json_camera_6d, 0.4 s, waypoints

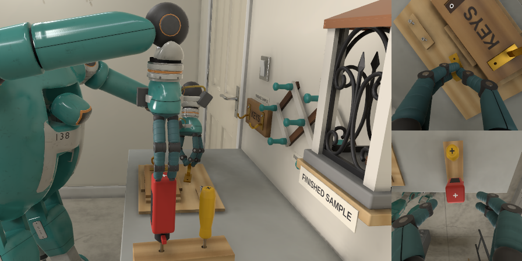R -61 57 632, -6 97 24, 22 25 -94, 74, tips 0 -46 146, 12 45 146, -12 45 147. L -26 103 1178, -5 100 -7, -85 -1 52, 0, tips 0 7 145, 12 -3 145, -12 -14 148. Base. Camera 471, 4 -97 -25
{"right": {"position": [-0.061, 0.057, 0.632], "rotation": [0.973, 0.003, 0.229, 0.221, 0.250, -0.943], "gripper": 0.074, "thumb": [0.000, -0.046, 0.146], "index": [0.012, 0.045, 0.146], "middle": [-0.012, 0.045, 0.147]}, "left": {"position": [-0.026, 0.103, 1.178], "rotation": [-0.522, -0.089, -0.849, -0.852, -0.005, 0.524], "gripper": 0.000, "thumb": [0.000, 0.007, 0.145], "index": [0.012, -0.003, 0.145], "middle": [-0.012, -0.014, 0.148]}, "base": [0.000, 0.000, 0.000]}

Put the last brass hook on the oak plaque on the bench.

{"right": {"position": [-0.061, 0.057, 0.632], "rotation": [0.973, 0.003, 0.229, 0.221, 0.250, -0.943], "gripper": 0.074, "thumb": [0.000, -0.046, 0.146], "index": [0.012, 0.044, 0.147], "middle": [-0.012, 0.045, 0.147]}, "left": {"position": [-0.035, 0.064, 1.151], "rotation": [-0.348, -0.061, -0.936, -0.938, 0.033, 0.346], "gripper": 0.000, "thumb": [0.000, -0.001, 0.142], "index": [0.012, -0.001, 0.144], "middle": [-0.012, -0.001, 0.142]}, "base": [0.000, 0.000, 0.000]}
